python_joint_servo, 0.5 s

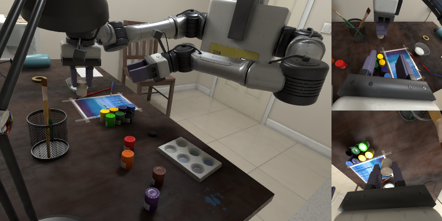R joints 73 31 -56 73 -113 108 154, 642 -254 139, 0 0 -100, 87 -50 0, 28. L joints 82 8 -95 107 12 -59 81, 510 -177 162, 71 -61 -35, -66 -75 -1, 50. Torso joints 195. Base. Camera 1026 229 363, -80 -42 -43, -52 84 15
right.servo_j([1.272, 0.539, -0.977, 1.271, -1.965, 1.889, 2.679])
right.gripper.move(0.028)
left.servo_j([1.430, 0.135, -1.659, 1.862, 0.211, -1.037, 1.418])
left.gripper.move(0.050)
torso.move(0.195)
base.move(0.000, 0.000, 0.000)

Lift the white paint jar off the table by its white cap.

right.servo_j([1.464, 0.671, -1.196, 1.546, -1.667, 1.872, 2.785])
right.gripper.move(0.000)
left.servo_j([1.268, 0.079, -1.618, 1.704, -0.306, -0.959, 1.591])
left.gripper.move(0.049)
